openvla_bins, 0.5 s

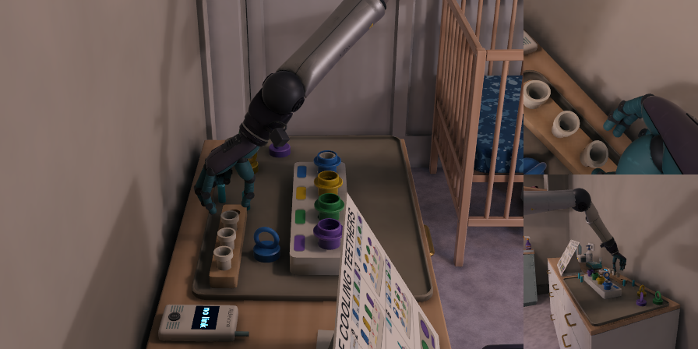R -63 54 1453, 4 87 48, -98 12 -13, 48, tips 15 15 124, 24 78 125, 6 78 125, -10 41 66, -22 39 60. Base. Camera 839, -4 -87 -48

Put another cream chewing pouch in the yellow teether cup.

128 141 136 128 128 128 123 128 130 128 128 126 128 128 126 128 128 128 128 128 128 128 128 128 128
